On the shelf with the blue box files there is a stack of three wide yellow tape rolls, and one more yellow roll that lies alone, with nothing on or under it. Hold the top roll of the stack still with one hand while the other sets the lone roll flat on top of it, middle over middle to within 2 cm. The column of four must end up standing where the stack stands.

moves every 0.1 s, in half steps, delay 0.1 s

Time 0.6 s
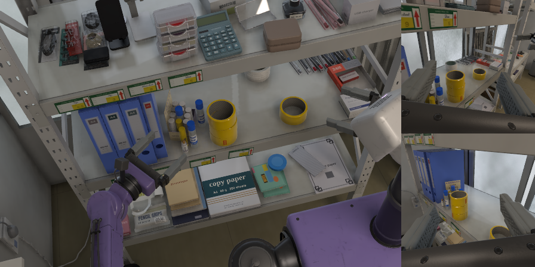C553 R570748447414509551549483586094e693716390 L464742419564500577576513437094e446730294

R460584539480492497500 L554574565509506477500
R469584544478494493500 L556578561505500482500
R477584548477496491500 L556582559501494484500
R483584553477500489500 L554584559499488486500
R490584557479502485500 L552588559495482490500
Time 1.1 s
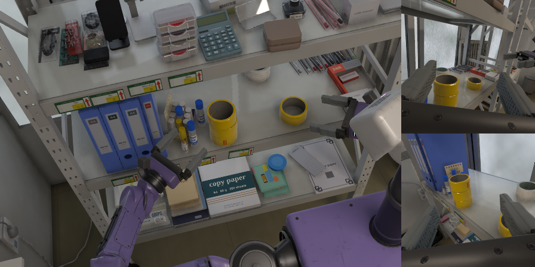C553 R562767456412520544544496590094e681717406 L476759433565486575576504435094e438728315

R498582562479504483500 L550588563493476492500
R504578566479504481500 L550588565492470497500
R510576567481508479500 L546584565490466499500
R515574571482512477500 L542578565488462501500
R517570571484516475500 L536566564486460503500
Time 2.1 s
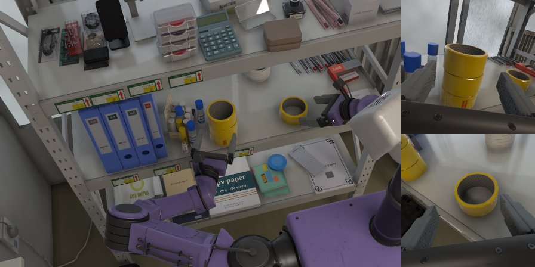C553 R564799485433556548560502580094e654713423 L492789460522497597598499478094e443732358

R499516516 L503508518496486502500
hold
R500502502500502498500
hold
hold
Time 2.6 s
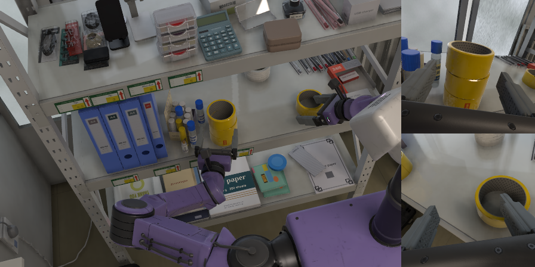C553 R564802488438559552564500577094e645709425 L493791463514500599599500486094e445734362

hold
R502500502500502500500
R517500511500510500500e486484499 L503498508
R533502520500520500500 L505498518
R548504529500532500500 L506498528
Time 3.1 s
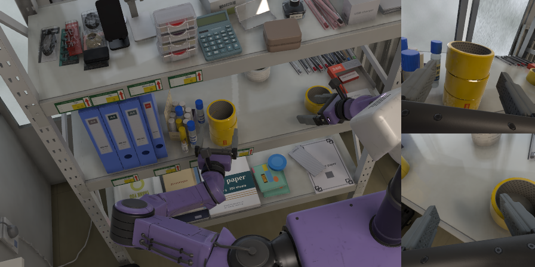C553 R565802489440559554567500574094e644708425 L493790464514500599599500486094e445734362

R552506535500540500500 L506498532
R550508537500544500500 L506498534
R543508537500544500500 L506500534
R532510534500544498500 L506500536
R524514531500542498500 L504500536
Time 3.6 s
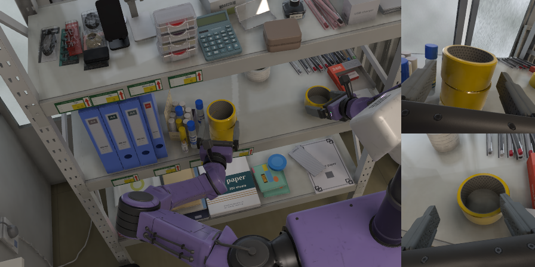C553 R576803497459559570586501550094e634703425 L494790471514500599599500486094e447735367

R510520535502534498500 L504500538
R499528540502526500500e438530504 L504500536
R491530541e452538505 L506500530
R488528537500506500500e470540506 L506500524
R490522527e484534505 L503500516
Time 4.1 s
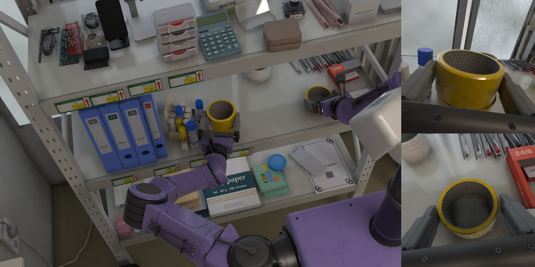C553 R577809505475559577595500531094e620706425 L495790479514500599599500486094e451736372

R493516518e492524503 L503498512
R497508510
hold
hold
hold
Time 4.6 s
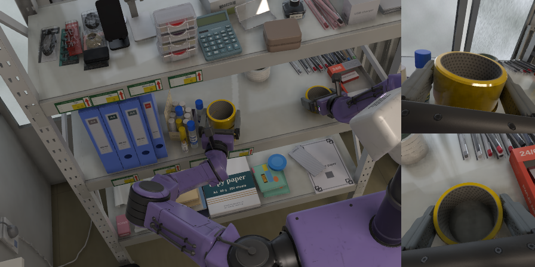C553 R576812509475559577595500531094e618711426 L496790481514500599599500486094e453736374

R500500498500500500460 L500500500500500500460
R500500498500500500460 L500500500500500500460
R500500500500500500490 L500500500500500500460
R500500500500500500490 L500500500500500500490
R500498500500500500490 L500500500500500500490
R494482498500498500500 L500500500500500500490
R486462495500494500500
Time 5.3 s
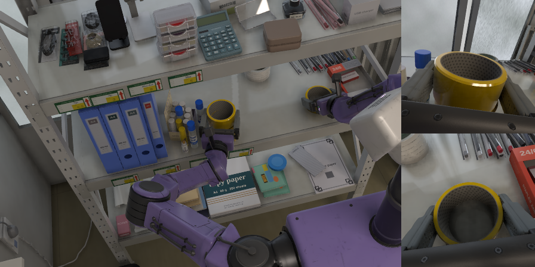C553 R576812508475559577595500531091e618711426 L496790481514500599599500486091e453736374

R469432490500488500500
R455412483500480500500
R439402480500476500500
R428404477500472500500e503434478
R418414473500472500500
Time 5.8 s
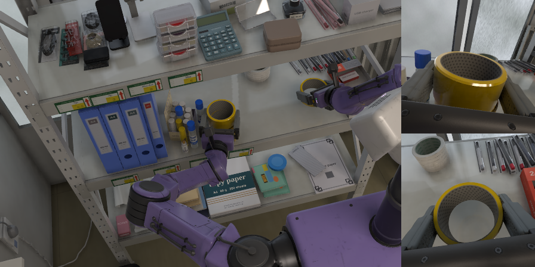C553 R568797506467559574591500541091e620700423 L496790482514500599599500486091e453736374

R410422470500472500500
R402434466500474500500
R395442465500474500500
R391456463498472500500
R389464461500472502500
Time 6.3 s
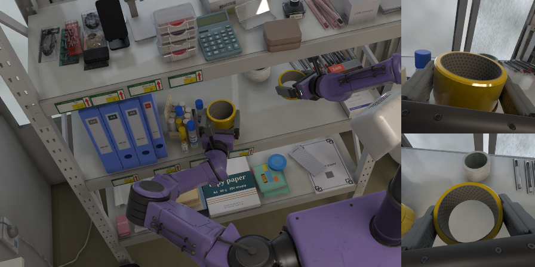C553 R548780499453559565581499559091e616690418 L496790481514500599599500486091e453736374

R387476461500472502500
R385484459500472502500
R383490459500472500500
R383494459500474500500
R385500459500478500500
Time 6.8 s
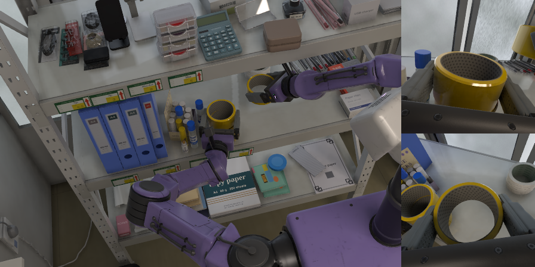C553 R522774490439559553566500575091e607692417 L496790481514500599599500486091e453736374

R389502461500482500500
R401504464
R416504471
R438502478
R457502485500500502500
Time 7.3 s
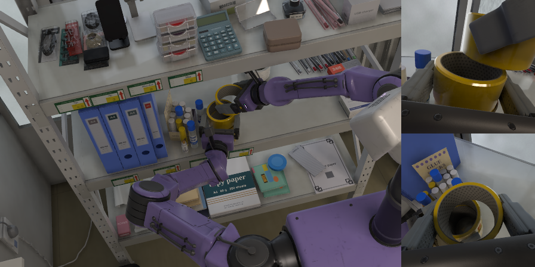C553 R498775482433559545556500583091e592699413 L496790481514500599599500486091e453736374

R477500491
hold
hold
hold
R500508500
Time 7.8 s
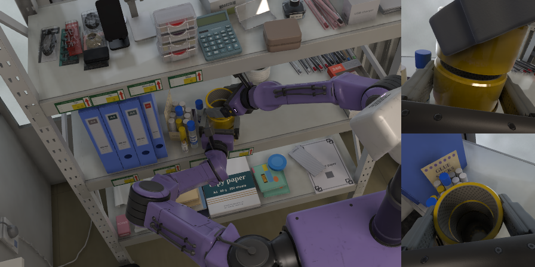C553 R492775479433559545556500583091e587701410 L496790481514500599599500486091e453736374

R500514500
R500516500
R500512500
hold
R502504500
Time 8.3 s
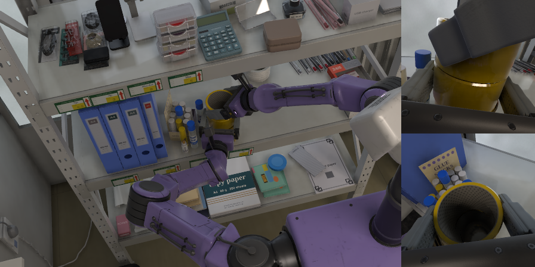C553 R492778480433559545556500583091e587703411 L496790481514500599599500486091e453736374

hold
hold
R500500500500500500500
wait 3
R500500500500500500510
hold
R502500500
R508502495
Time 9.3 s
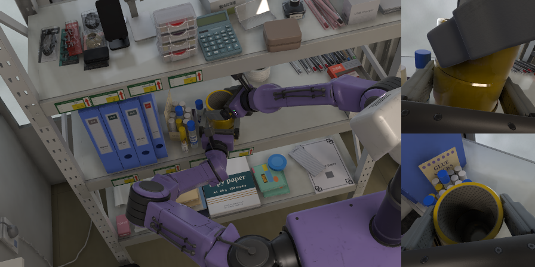C553 R492778480433559546556500583094e587703411 L496790481514500599599500486091e453736374

R519502489 L500500500500500500510
R538502475
R562498462498500500500
R579496447
R588494438 L502500498
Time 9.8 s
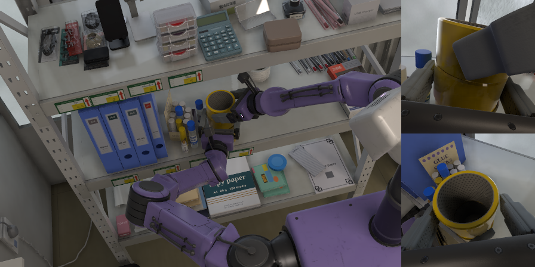C553 R498778476433559546556500583094e593698413 L495790481514500599599500486094e453736374

R590494434 L502500494
R584494438 L499498484
R571496449e558462498 L494498466
R554498462 L490496443
L486496415
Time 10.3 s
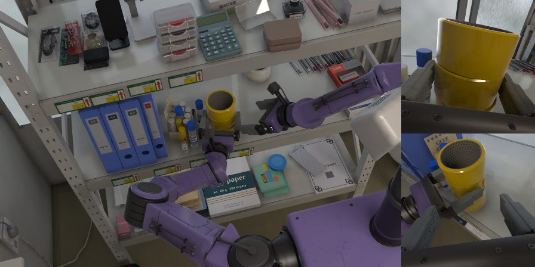C553 R516777464433559545556500583094e610686415 L495790480514500599599500486094e451735372

R511500491 L485496395
R502500498 L482496383500500500500
L485496385
L488494403
L491496428
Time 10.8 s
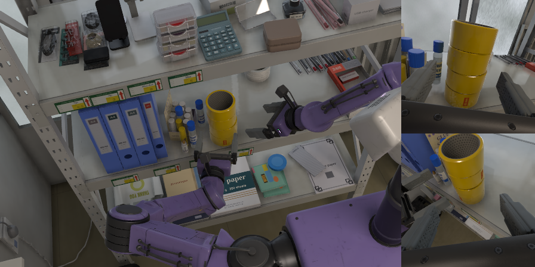C553 R521777460433559545556500583094e613684414 L492789456514500599599500486094e442733356

L496498462
L499500486
hold
L500500500
hold
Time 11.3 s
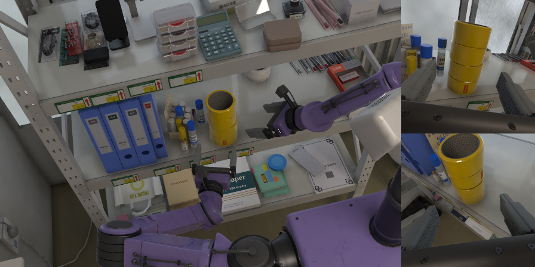C553 R521777460433559545556500583094e613684414 L491789447514500599599500486094e439732348

hold
hold
hold
hold
hold
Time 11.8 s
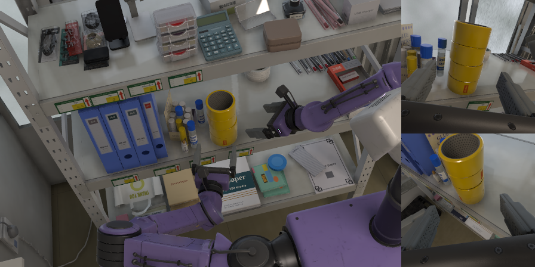C553 R521777460433559545556500583094e613684414 L491789447514500599599500486094e439732348

hold
hold
hold
hold
hold
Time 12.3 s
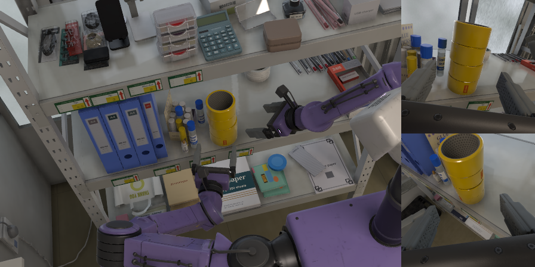C553 R521777460433559545556500583094e613684414 L491789447514500599599500486094e439732348

done
